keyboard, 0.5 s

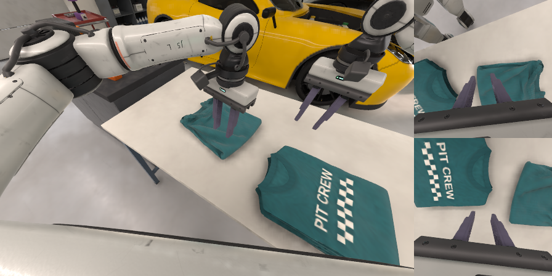R 318 306 314, 4 100 3, -71 1 70, 44. L 52 330 299, 0 100 0, -72 -1 70, 41. Base. Head 6 52. Camera 505, 0 78 62, 100 0 0

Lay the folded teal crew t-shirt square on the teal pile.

R> a37 f32 w69 i2 l1 z3 L> d18 f36 w10 e1 z5
